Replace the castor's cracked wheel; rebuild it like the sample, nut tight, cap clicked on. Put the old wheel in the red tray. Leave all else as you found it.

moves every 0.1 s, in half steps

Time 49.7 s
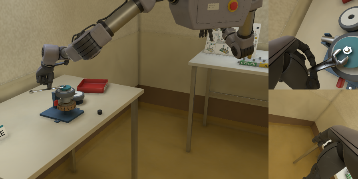C522 R611603727500600500466500594096t515488623i526605624m505606625r484606622l460602603e638598639 L391645611497598481550485415001t515466608i522445609m505456565r488458557l472461552e455570540

L494498494
L496500496499496501500
L497500497497494503500
hold
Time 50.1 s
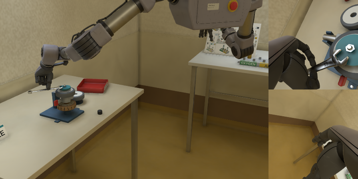C522 R611603727500600500466500594096t515488623i526605624m505606625r484606622l460602603e638598639 L390645610496598480552485416001t515466608i522445609m505456565r488458557l472461552e455571540

hold
hold
L497500497t502494497r500499500
L494502494m500499499r500499499l500499499
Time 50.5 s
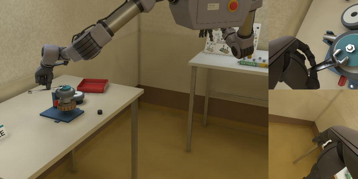C522 R611603727500600500466500594096t515488623i526605624m505606625r484606622l460602603e638598639 L390645610496598479552485416001t515466608i522445609m505456565r488458557l472461552e455571540

L489500492i500504499
L486498492m500499498
L483496489
L483492489
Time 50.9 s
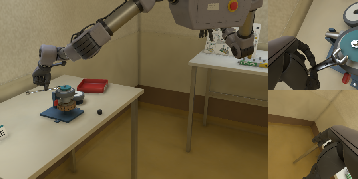C522 R611603727500600500466500594096t515488623i526605624m505606625r484606622l460602603e638598639 L387645608496598479552485416002t516467609i522445610m505455563r488457556l472460551e454570540

L487482490
L493472496500498500500
L507466507
L523466522500498500500
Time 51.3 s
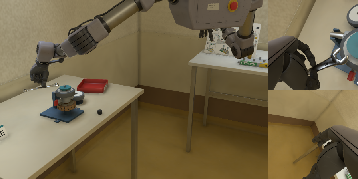C522 R611603727500600500466500594096t515488623i526605624m505606625r484606622l460602603e638598639 L386640607496598479553485417002t516467609i522445610m505455562r488457556l472460551e451564538

L543470539503494500500
L558476553503488500500
L568488559504484498500
L569494564504482498500
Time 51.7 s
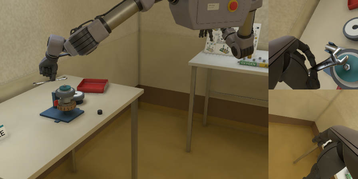C522 R611603727500600500466500594096t515488623i526605624m505606625r484606622l460602603e638598639 L397635617498598481559486420002t516467609i522445610m505455562r488457556l472460551e453567537

L571500565506480500500
L571504565506480500500
L571510562506478500500
L568512562506478500500
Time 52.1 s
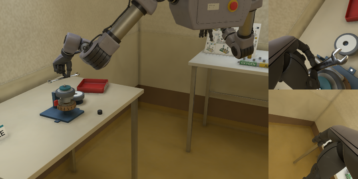C522 R611603727500600500466500594096t515488623i526605624m505606625r484606622l460602603e638598639 L411636630500599485570489430002t516467609i522445610m505455562r488457556l472460551e465584546

L568516562506476500500
L568520562506476500500
L568524559506476500500
L565526557506476503500
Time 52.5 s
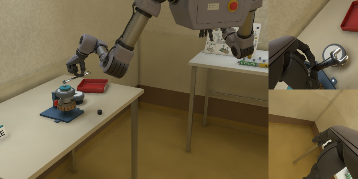C522 R611603727500600500466500594096t515488623i526605624m505606625r484606622l460602603e638599639 L425640643503599490581492442002t516467609i522445610m505455562r488457556l472460551e482598561

L563530558506476503500
L565534557506476503500
L562536557506476503500
L563542555506476503500
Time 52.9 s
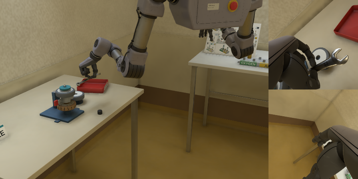C522 R611603727500600500466500594096t515488623i526605624m505606625r484606622l460602603e638599639 L439646655502600494590495457002t516467609i522445610m505455562r488457556l472460551e500604576

L559550554506478503500
L555554550504480501500
L552562544503482503500
L548568543503482503500
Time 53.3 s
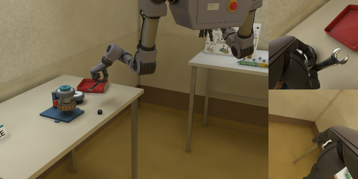C522 R611603727500600500466500594096t515488623i526605624m505606625r484606622l460602603e638598639 L450658666501600497596498471002t516467609i522445610m505455562r488457556l472460551e512604588

L540578536503484503500
L533584529504486501500
L523582519
L514578511
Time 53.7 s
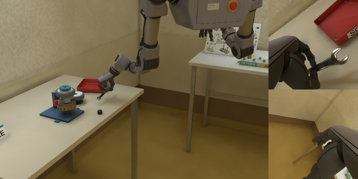C522 R611603727500600500466500594096t515488623i526605624m505606625r484606622l460602603e638599639 L458675672500600499598499480002t516467609i522445610m505455562r488457556l472460551e515601597

L504554504501500501500
L500536500
L500522500
L500516500
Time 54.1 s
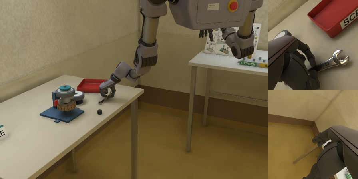C522 R611603727500600500466500594096t515488623i526605624m505606625r484606622l460602603e638598639 L459684673500600500598500480002t516467609i522445610m505455562r488457556l472460551e513599601

L500508500
hold
hold
hold
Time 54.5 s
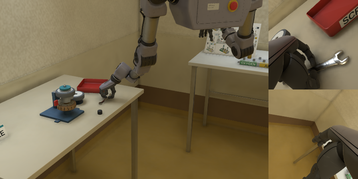C522 R611603727500600500466500594096t515488623i526605624m505606625r484606622l460602603e638598639 L458684673500600500598500480002t516466608i522444610m505455562r488457556l472460551e513599602

Lt501496498i500504498
Lt500499499i500501499
Lt500501500i500499500
hold
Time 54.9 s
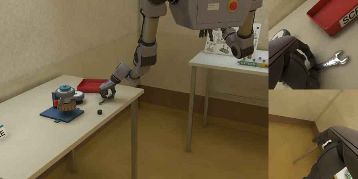C522 R611603727500600500466500594096t515488623i526605624m505606625r484606622l460602603e638598639 L459685673500600500598500480002t516467608i522444610m505455562r488457556l472460551e513599602

Lt500501500i500499500
Lt500502500i500498500
Lt500504500i500497500
Lt500507500i501492499m500501503r500501503l500501502
Li501492499m500502507r500502506l500501504
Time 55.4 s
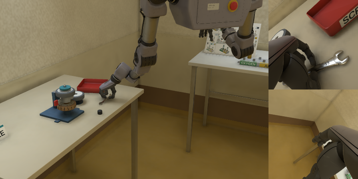C522 R611603727500600500466500594096t515488623i526605624m505606625r484606622l460602603e638598639 L458685673500600500598500480008t516471608i522440610m505455563r488457557l472460551e513599602

Lt500503501i501495500m500502507r500503507l500501504
L500498500t500500501i500498500m500501507r500501505l500501505
L500490500m500500505r500500504l500501504
L500482500t500499500l500501504
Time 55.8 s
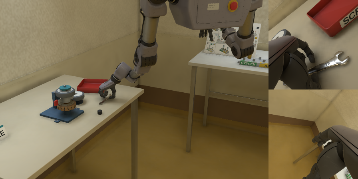C522 R611603727500600500466500594096t515488623i526605624m505606625r484606622l460602603e638598639 L458684673500600500598500480013t515473609i523434610m505457572r489460564l473462557e513599601

L500474500m500499502r500500502l500501502
L500468500
L500466497500498500500m500500501
L500470494500496500500
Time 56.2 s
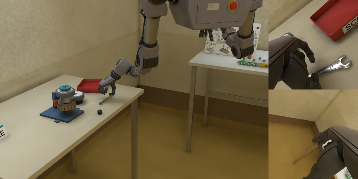C522 R611603727500600500466500594096t515488623i526605624m505606625r484606622l460602603e638598639 L459678672500600500598500481013t515473609i523434610m505456574r489460566l473462559e515601598

L500488494500496500500
L500506494
L500510497
L500504500500498500500
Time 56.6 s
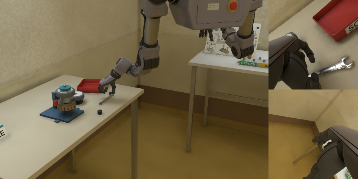C522 R611603727500600500466500594096t515488623i526605624m505606625r484606622l460602603e638598639 L459677671500600500598500483012t516473609i523434610m505457574r489460566l473462559e516601597

L500500500
hold
L500502500
L499516499500498500500
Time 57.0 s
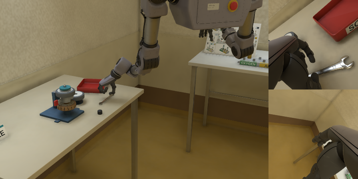C522 R611603727500600500466500594096t515488623i526605624m505606625r484606622l460602603e638598639 L459677671500600500599500483012t516473609i523434610m505457574r489460566l473462559e516601598

L497528500500496500500
L499532499
L499526501500498500500
L500522500
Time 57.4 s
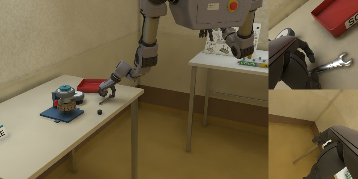C522 R611603727500600500466500594096t515488623i526605624m505606625r484606622l460602603e638598639 L458683671500600500599500485012t516473609i523434610m505457574r489460566l473462559e514599601

L500518500
L500510500
hold
L501502499
hold
Lt500499500i500502500
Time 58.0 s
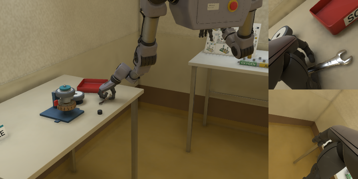C522 R611603727500600500466500594096t515488623i526605624m505606625r484606622l460602603e638598639 L458685671500600500599500486012t515473608i523434609m505457574r489460566l473462559e513599602

Lt500496500i500505500
hold
Li500505500
L500502500t500498500i500505500
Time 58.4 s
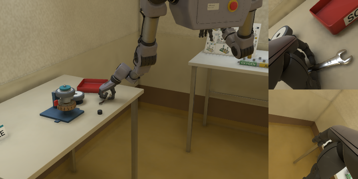C522 R611603727500600500466500594096t515488623i526605624m505606625r484606622l460602603e638598639 L458685671500600500599500486005t516469608i522440609m505457574r489460566l473462559e513599602

Lt500498500i500505500
Lt500498500i500504500
Lt500502500i500500501
Lt500499499i500501499m500500499r500500499
Lt501497499i500503498m500500497r500500497l500500497
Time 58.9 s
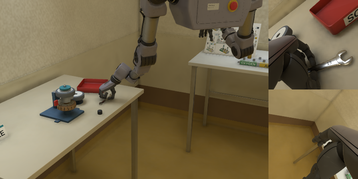C522 R611603727500600500466500594096t515488623i526605624m505606625r484606622l460602603e638598639 L458685671500600500599500486003t515468608i522443609m505457574r489460565l473462559e513599602

hold
Lt501496499i500503499m500500497r500500497
Lt500496499i500503499m500500497r500500497l500500498
Lm500500497l500500498
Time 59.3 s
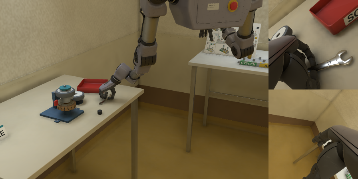C522 R611603727500600500466500594096t515488623i526605624m505606625r484606622l460602603e638598639 L458685671500600500599500486002t515467607i522444609m505456570r489460561l473462556e513599602

Lm500500497r500500497l500500498
Li500504499m500500497l500499498
L501494499
L501486499m500500497r500499498l500499498
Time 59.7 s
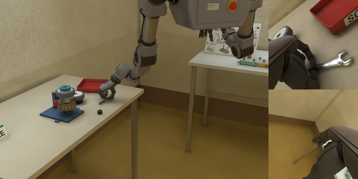C522 R611603727500600500466500594096t515488623i526605624m505606625r484606622l460602603e638598639 L458685671500600500599500486001t515467608i522445609m505456566r489460559l473462554e513599602

L501482499
L499478501t501495498i500504498m500499498r500499499l500499499
L496464502500502500500
L494448497499504499500
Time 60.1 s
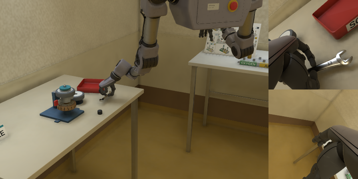C522 R611603727500600500466500594096t515488623i526605624m505606625r484606622l460602603e638598639 L458679671500600500599500485002t515467608i522445609m505456564r488458558l472461552e514600599

L488430489499508499500
L481422482499514499500
L470420474499518499500
L461424468498520496500
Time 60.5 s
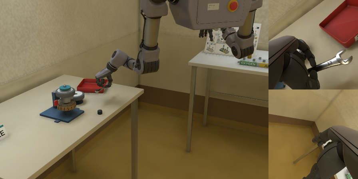C522 R611603727500600500466500594096t515488623i526605624m505606625r484606622l460602603e639598639 L454663667501600499597498475002t515467608i522445609m505455564r488458558l472461552e515603590

L454430461498522496500
L450438457497524494500
L445448453496526496500
L441452452496528496500
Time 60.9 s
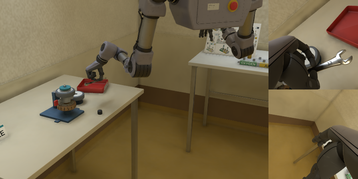C522 R611603727500600500466500594096t515488623i526605624m505606625r484606622l460602603e639598639 L443651658504600496591495458002t515467608i522445609m505455564r488458558l472461552e506605579

L439460448496528496500
L439464445497528494500
L439470445498528496500
L437472445497528497500
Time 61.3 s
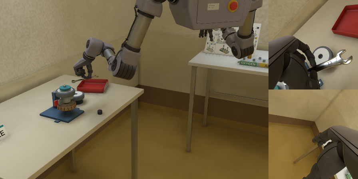C522 R611603727500600500466500594096t515488623i526605624m505606625r484606622l460602603e639598639 L431644646506600493580491441002t515467608i522445609m505455564r488458558l472461552e489601565

L437476445496528496500
L435478443496528496500
L435482443496526496500
L435486443497526497500
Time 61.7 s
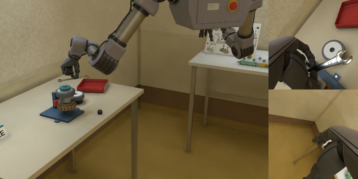C522 R611603727500600500466500594096t515488623i526605624m505606625r484606622l460602603e639598639 L417640634507599489566487426002t515467608i522445609m505455564r488458558l472461552e470589550

L434490442497524497500
L434492439496522499500
L432494438496522499500
L432498441497520497500
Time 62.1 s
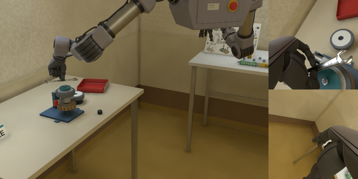C522 R611603727500600500466500594096t515488623i526605624m505606625r484606622l460602603e639598639 L404638622506599485553484417002t515467608i522445609m505455564r488458558l472461552e456573541

L431502439499514499500
L434508439499510499500
L447514449
L460518464500502500500
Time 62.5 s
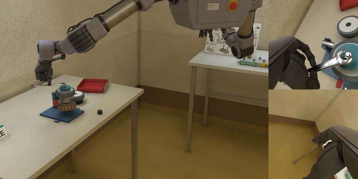C522 R611603727500600500466500594096t515488623i526605624m505606625r484606622l460602603e639598639 L391640610506598484548483414002t515467608i522445609m505455564r488458558l472461552e450564539

L478520482
L493520493
L500518500
L500518500
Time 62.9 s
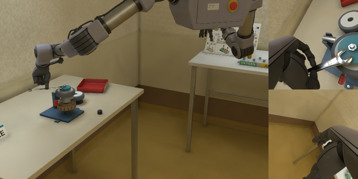C522 R611603727500600500466500594096t515488623i526605624m505606625r484606622l460602603e638598639 L389644609506598484547483414002t515467608i522445609m505455564r488458558l472461552e452567540

hold
L501504501
hold
hold
L499500501499500501500
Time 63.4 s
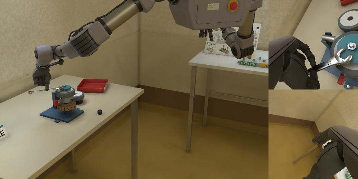C522 R611603727500600500466500594096t515488623i526605624m505606625r484606622l460602603e638598639 L389645609506598484547483414002t515467608i522445609m505455564r488458558l472461552e452568541

L499498504497498503500
L500498506499498504500
L502498507499498504500
L503498506
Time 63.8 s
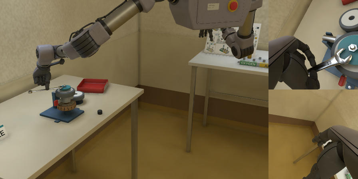C522 R611603727500600500466500594096t515488623i526605624m505606625r484606622l460602603e638598639 L389645610503598482549483414002t515467608i522445609m505455564r488458558l472461552e453569542

L503498506
L506500503
hold
L504500501
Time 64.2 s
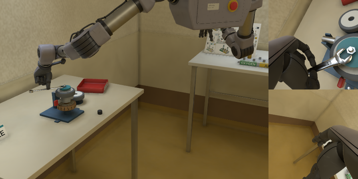C522 R611603727500600500466500594096t515488623i526605624m505606625r484606622l460602603e638598639 L390645610503598482549483415002t515467608i522445609m505455564r488458558l472461552e453570541

L506500503
L506500503
L509500503
L507500504
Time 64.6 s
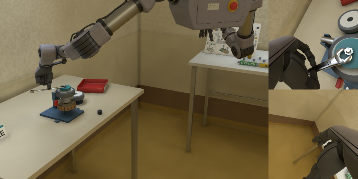C522 R611603727500600500466500594096t515488623i526605624m505606625r484606622l460602603e638598639 L391645611503598482549483415002t515467608i522445609m505455564r488458558l472461552e454570541

L507500504
L507500504
L507498504
L507500504
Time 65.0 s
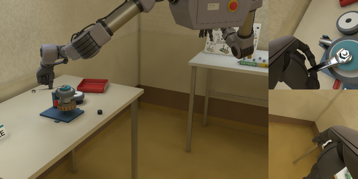C522 R611603727500600500466500594096t515488623i526605624m505606625r484606622l460602603e638598639 L392645612503598482549483415002t515467608i522445609m505455564r488458558l472461552e454570541

L503500503
hold
hold
L501500496500492500500t502493497i499505497m500500501
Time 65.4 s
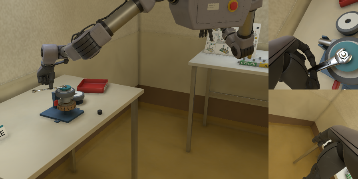C522 R611603727500600500466500594096t515488623i526605624m505606625r484606622l460602603e638598639 L393645612503598482549483415002t515467608i522445609m505455564r488458558l472461552e454570541

L503502491501484501500t503487494i499510494
L505504489500480500500t504481490i499516490
L507504487500480500500m500500499r500499499
L507504487500480500500i499518488l500499499
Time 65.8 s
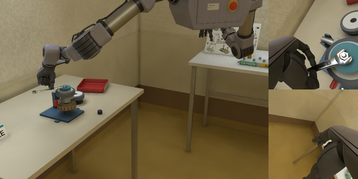C522 R611603727500600500466500594096t515488623i526605624m505606625r484606622l460602603e638598639 L394645611505598483559484421000t514465608i522444610m505455565r488458557l472461552e455570538

L508506483500478500500m500500498
L510508481499478499500r500499499
L512508479497480500500
L514506477497480500500
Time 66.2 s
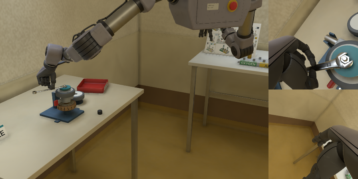C522 R611603727500600500466500594096t515488623i526605624m505606625r484606622l460602603e639598639 L394645610507599484570484431000t513464608i522443610m505455563r488457556l472460551e456570537

L515506476499478499500
L515506478499478499500
L515506478499480499500
L517506480499480499500
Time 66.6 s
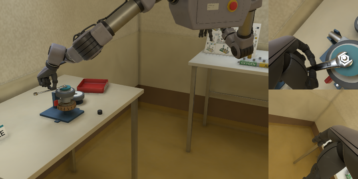C522 R611603727500600500466500594096t515488623i526605624m505606625r484606622l460602603e638598639 L396645607509599486580484442000t514464608i522443610m505456563r488457556l472460551e456569534

L515504481499480499500
L517504483500478500500
L515502484500476500500
L517502486500474500500
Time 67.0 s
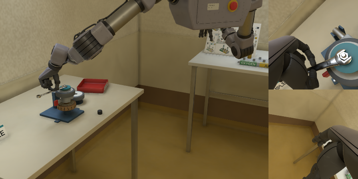C522 R611603727500600500466500594096t515488623i526605624m505606625r484606622l460602603e638598639 L399645604512598487588483455000t514465608i522444610m505455563r488457556l472460551e457569532

L517502488500472500500
L517500491500472500500
L517500491500470500500
L518500493499470501500
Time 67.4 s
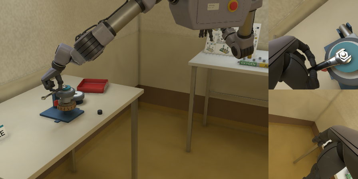C522 R611603727500600500466500594096t515488623i526605624m505606625r484606622l460602603e638598639 L402645602515598490595483474000t515465609i522445610m505456563r488457556l472460551e458570531

L518500493499472501500
L515500495500474500500
L513500498500478500500
L508500500t505482489
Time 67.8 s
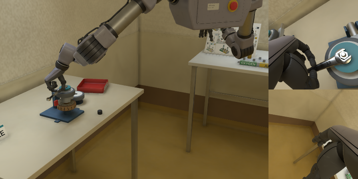C522 R611603727500600500466500594096t515488623i526605624m505606625r484606622l460602603e638598639 L405645601516598493598484493000t515465609i522445610m505456563r488457556l472460551e460573531

L504500501500496500500
hold
hold
L500500497t505483490i499516489l500500499
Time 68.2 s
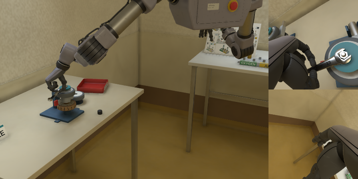C522 R611603727500600500466500594096t515488623i526605624m505606625r484606622l460602603e638598639 L406645600516598493599483495000t515465609i522445610m505455563r488457556l472460551e461573531

L501500493t505486492i499513492
L501500487t504489494i499511494
L500500483t503490495i499510495
L498498476t502491495i499509495
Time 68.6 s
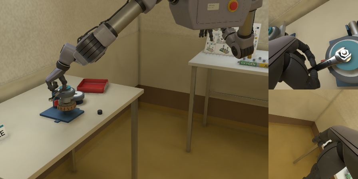C522 R611603727500600500466500594096t515488623i526605624m505606625r484606622l460602603e639598639 L406645599516598493599484495001t516466609i522445610m505456563r488457556l472460550e460570529

L497494475t502492496i499508496
L497484477i499507496
L500472486t502493496
L506462503i499505497
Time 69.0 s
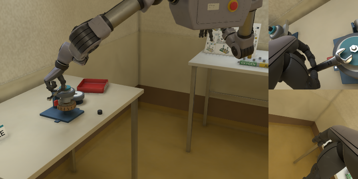C522 R611603727500600500466500594096t515488623i526605624m505606625r484606622l460602603e638598639 L406642595516599493599484495001t516467609i521446609m505456563r488457556l472460550e454559526

L515460519
L528468540500502500500
L539478560501502501500
L551494574501502501500i500504499
